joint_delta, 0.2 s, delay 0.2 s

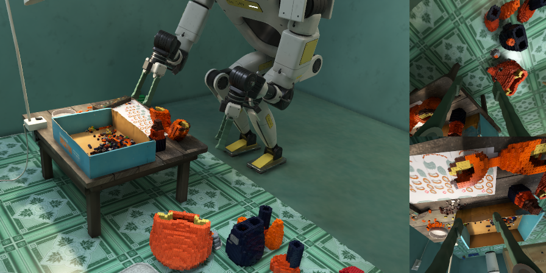R joints 72 3 -42 104 6 -102 37, 691 -62 437, 42 -1 -91, 2 100 0, 76. L joints 46 -9 10 122 -3 -108 -50, 568 296 370, 20 -8 -98, 65 76 7, 76. Torso joints 9. Camera 1496 1226 1017, -61 -67 -43, -77 64 9

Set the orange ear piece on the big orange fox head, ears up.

R392551622581494538383500 L520488418503511464412500 T498
